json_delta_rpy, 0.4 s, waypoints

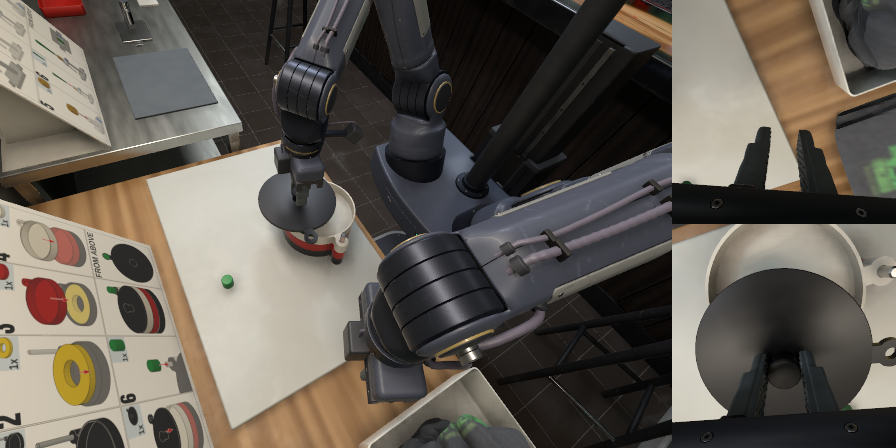R 441 -87 141, 1 0 -100, 19 98 0, 26. L 508 244 202, 0 0 -100, 46 89 0, 22. Base. Camera 641 274 631, -38 -44 -81, -86 49 13

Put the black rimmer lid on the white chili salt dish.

{"right": {"position": {"x": -25.5, "y": 7.8, "z": 2.0}, "rotation": {"roll": 0.0, "pitch": 0.3, "yaw": 11.1}, "grip": 0.01}, "left": {"position": {"x": 0.2, "y": 0.1, "z": -0.2}, "rotation": {"roll": 0.1, "pitch": 0.1, "yaw": 0.0}, "grip": 0.19}, "base": {"forward": 0.3, "left": -0.1, "turn_left": 0.0}}
